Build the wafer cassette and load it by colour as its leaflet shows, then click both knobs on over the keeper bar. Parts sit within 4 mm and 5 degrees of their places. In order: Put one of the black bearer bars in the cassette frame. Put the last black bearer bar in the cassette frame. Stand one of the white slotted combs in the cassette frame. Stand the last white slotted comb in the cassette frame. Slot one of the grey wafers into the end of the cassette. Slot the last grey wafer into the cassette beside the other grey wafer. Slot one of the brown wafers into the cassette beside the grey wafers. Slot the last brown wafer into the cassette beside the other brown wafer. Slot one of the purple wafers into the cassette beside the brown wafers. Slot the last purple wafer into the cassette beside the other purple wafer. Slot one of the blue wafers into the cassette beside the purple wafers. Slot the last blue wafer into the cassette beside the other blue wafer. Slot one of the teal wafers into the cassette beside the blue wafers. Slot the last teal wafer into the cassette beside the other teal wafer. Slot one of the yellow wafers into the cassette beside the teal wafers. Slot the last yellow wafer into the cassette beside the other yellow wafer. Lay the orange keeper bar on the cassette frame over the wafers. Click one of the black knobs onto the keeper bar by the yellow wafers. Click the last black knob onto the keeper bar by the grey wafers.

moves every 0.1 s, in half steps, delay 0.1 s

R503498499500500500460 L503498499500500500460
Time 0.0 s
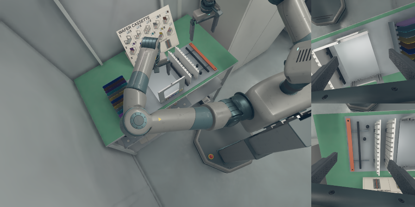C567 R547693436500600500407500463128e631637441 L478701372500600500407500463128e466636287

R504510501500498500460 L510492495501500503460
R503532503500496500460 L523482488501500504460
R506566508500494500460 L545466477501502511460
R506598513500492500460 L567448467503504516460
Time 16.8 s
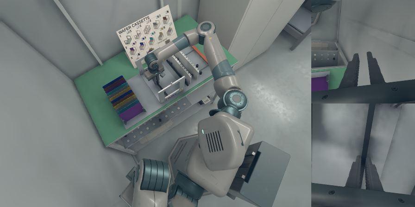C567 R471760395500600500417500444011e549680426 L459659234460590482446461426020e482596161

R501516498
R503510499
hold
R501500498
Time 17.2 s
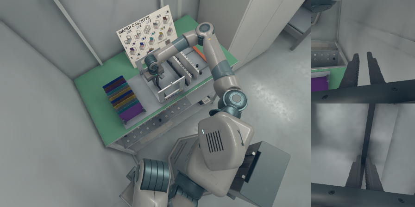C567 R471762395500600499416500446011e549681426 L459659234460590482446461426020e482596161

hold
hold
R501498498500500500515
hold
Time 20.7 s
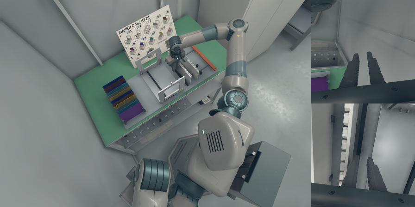C567 R506753417500600500416500446020e590679426 L459659234460590482446461426020e482596161

R501546498
R501540498
R501528498502500501500
R501516498
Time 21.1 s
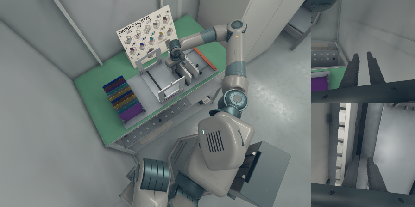C567 R506760417500600500416500446020e590681426 L459659234460590482446461426020e482596161

R499510497
R497504495
R494502494
R489502490
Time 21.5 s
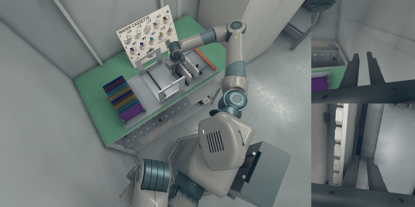C567 R506762417500600501416500446021e589682426 L459659234460590482446461426020e482596161

R485502487
R485502487
R487502489
R492496491
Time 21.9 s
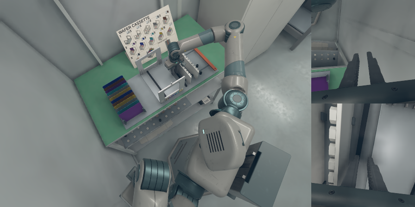C567 R505762416500600501416501446021e587682426 L459659234460590482446461426020e482596161

R497488495500500500500
R504476499501500498500
R511466504504500495500
R517464507504500493500
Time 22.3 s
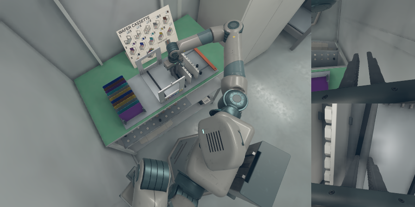C567 R503761415501600501416501446020e586682427 L459659234460590482446461426020e482596161

R517470507504500493500
R511480506
hold
hold
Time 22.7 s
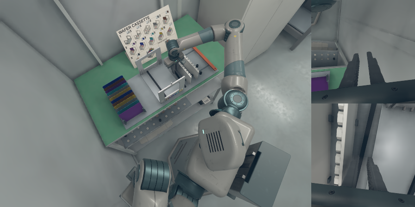C567 R506756417504600503416505446020e587680427 L459659234460590482446461426020e482596161

hold
R503498499503506497500
R503502499504512493500
R504520499504514493500e476496503
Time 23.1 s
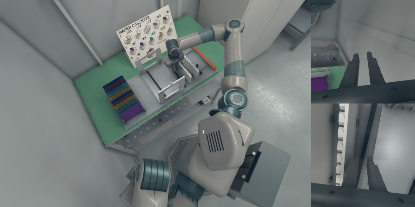C567 R506756417505600503415506447020e586680427 L459659234460590482446461426020e482596161

R504538499504512493500e480504504
R506544500
R506540500
R504526499
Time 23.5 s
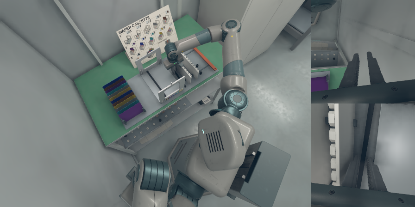C567 R507762417510599505412511453020e583680427 L459659234460590482446461426020e482595161

hold
hold
R501498498500500500480
hold
